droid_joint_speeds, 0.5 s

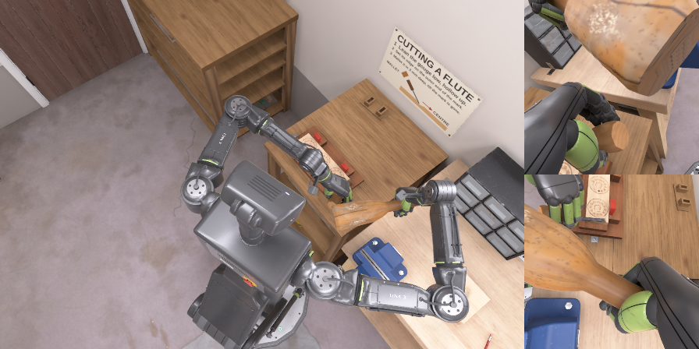R joints 92 68 -79 104 104 -90 -3, 402 -307 1076, -40 -17 -90, 64 65 -41, 0, tips 14 49 120, 21 45 123, 4 44 123, -12 47 122, -27 48 108. L joints 89 20 -98 112 76 -42 38, 344 -116 994, -22 -15 -96, -43 90 -4, 26, tips -13 -26 119, 22 -63 124, 5 -70 126, -10 -77 122, -27 -68 109. Torso joints 463. Base. Camera -173 -203 2278, 33 26 -91, 59 -81 -2

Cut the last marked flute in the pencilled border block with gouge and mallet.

[0.00, 0.00, 0.00, 0.00, 0.00, 0.00, 0.00, 1.00, 0.000, 0.000, 0.000, 0.000, 0.000, 0.000, 0.000, 0.000, 0.000, 0.000, 0.000, 0.000, 0.000, 0.000, 0.000, -0.14, -0.22, -0.06, -0.35, 0.31, 0.11, -1.05, 0.89, 0.000, 0.000, 0.000, 0.000, 0.000, 0.000, 0.000, 0.000, 0.000, 0.001, -0.002, 0.001, 0.002, 0.001, 0.000, 0.000, 0.000, 0.000, 0.000]
